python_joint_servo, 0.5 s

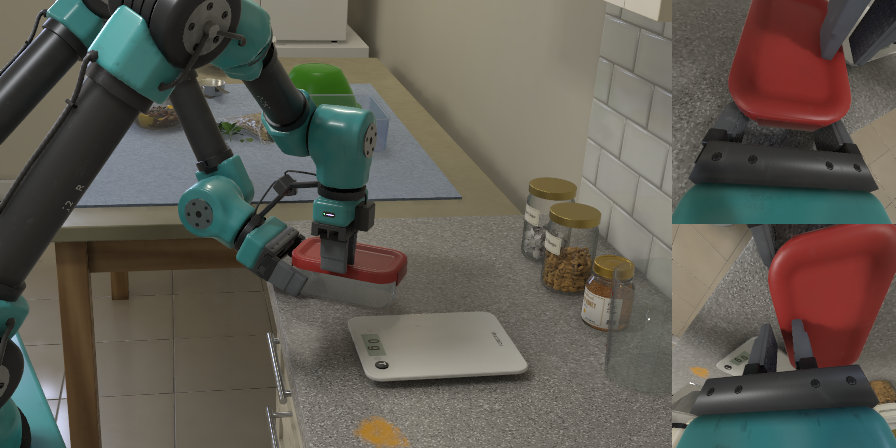R joints -23 34 108 -25 51 -91, 573 -98 988, -2 -2 -100, 75 67 -3, 22. L joints -6 41 122 136 37 -1, 563 -18 933, 60 -68 -43, -75 -66 0, 78. Camera -34 -1225 1564, 44 82 -38, 89 -46 4
right.servo_j([-0.398, 0.590, 1.887, -0.428, 0.882, -1.587])
right.gripper.move(0.022)
left.servo_j([-0.107, 0.712, 2.128, 2.366, 0.644, -0.025])
left.gripper.move(0.078)

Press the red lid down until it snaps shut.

right.servo_j([-0.419, 0.646, 1.792, -0.415, 0.894, -1.576])
left.servo_j([-0.107, 0.711, 2.127, 2.345, 0.643, -0.013])
left.gripper.move(0.074)
